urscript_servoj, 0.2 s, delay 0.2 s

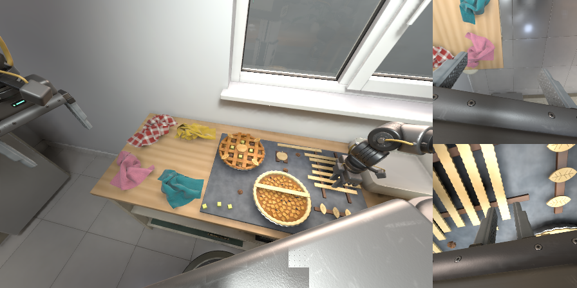R joints 72 88 -107 102 -56 -7 40, 297 -602 87, 0 1 -100, -88 48 0, 26. L joints 142 32 -119 119 -71 38 -143, 437 239 469, 1 0 -100, -70 71 0, 110. Torso joints 821. Base. Head -16 50. Camera 124 -22 732, 62 -18 -77, -28 -96 0
servoj([1.2621, 1.5366, -1.8626, 1.7770, -0.9823, -0.1208, 0.7062]) # right
rq_move(195) # right
servoj([2.4747, 0.5651, -2.0698, 2.0785, -1.2377, 0.6565, -2.4969]) # left
rq_move(0) # left
set_torso([0.821])
set_base([0.000, 0.000, 0.0000])
set_head([-0.2794, 0.8727])

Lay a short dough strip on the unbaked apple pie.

servoj([1.2363, 1.5310, -1.8759, 1.7281, -0.9399, -0.1053, 0.6677]) # right
servoj([2.4750, 0.5644, -2.0694, 2.0791, -1.2378, 0.6566, -2.4959]) # left
set_head([-0.2808, 0.8708])
